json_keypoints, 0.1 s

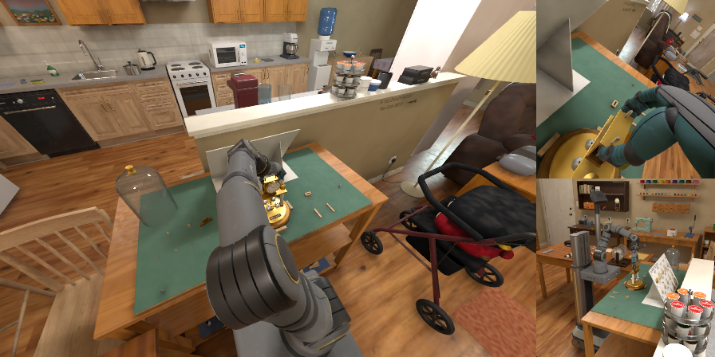R 457 -56 211, 24 0 -97, 5 -100 1, 50, tips 14 9 105, 20 71 105, 5 71 105. Base. Camera 15 129 660, 68 -27 -68, -37 -93 0
{"arm": {"points": [428.7, -56.4, 327.5, 455.7, -21.2, 210.7, 459.0, -91.0, 211.3], "thumb": [14.1, 8.5, 104.5], "index": [20.1, 71.1, 105.1], "middle": [5.3, 70.9, 105.1]}, "base": [0.0, 0.0, 0.000]}

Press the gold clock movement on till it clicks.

{"arm": {"points": [428.9, -56.0, 318.0, 455.7, -27.9, 201.1, 458.1, -82.9, 201.4], "thumb": [15.7, 39.7, 97.5], "index": [18.7, 56.1, 103.4], "middle": [4.9, 55.1, 102.1]}, "base": [0.0, 0.2, 0.000]}
